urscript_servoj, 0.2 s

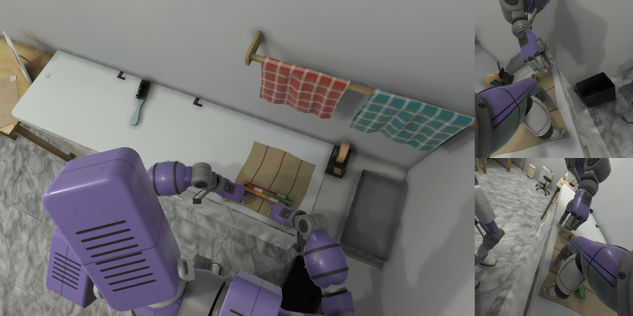R joints 25 51 -31 112 72 -62 -49, 340 -173 819, -1 -3 -100, 21 98 -3, 25, tips 15 19 124, 15 75 125, 6 43 75, -10 41 66. L joints 53 37 -67 109 58 -56 -22, 350 13 820, 0 3 -100, -15 99 3, 25, tips 15 -19 124, 15 -75 126, 6 -44 74, -10 -40 66. Torso joints 484. Base. Camera 144 -190 1965, 30 21 -93, 39 -92 -8
servoj([0.4366, 0.8931, -0.5392, 1.9591, 1.2543, -1.0818, -0.8528]) # right
rq_move(188) # right
set_thumb([0.015, 0.019, 0.124]) # right
set_index([0.015, 0.075, 0.125]) # right
set_middle([0.006, 0.043, 0.075]) # right
set_ring([-0.010, 0.041, 0.066]) # right
servoj([0.9265, 0.6492, -1.1725, 1.9073, 1.0108, -0.9799, -0.3904]) # left
rq_move(188) # left
set_thumb([0.015, -0.019, 0.124]) # left
set_index([0.015, -0.075, 0.126]) # left
set_middle([0.006, -0.044, 0.074]) # left
set_ring([-0.010, -0.040, 0.066]) # left
set_torso([0.484])
set_base([0.000, 0.000, 0.0000])

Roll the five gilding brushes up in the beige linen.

servoj([0.4323, 0.8943, -0.5390, 1.9598, 1.2533, -1.0783, -0.8540]) # right
rq_move(187) # right
set_thumb([0.015, 0.018, 0.124]) # right
set_middle([0.007, 0.043, 0.074]) # right
servoj([0.9247, 0.6489, -1.1732, 1.9052, 1.0097, -0.9773, -0.3922]) # left
set_middle([0.006, -0.044, 0.075]) # left
set_base([0.000, 0.000, -0.0002])
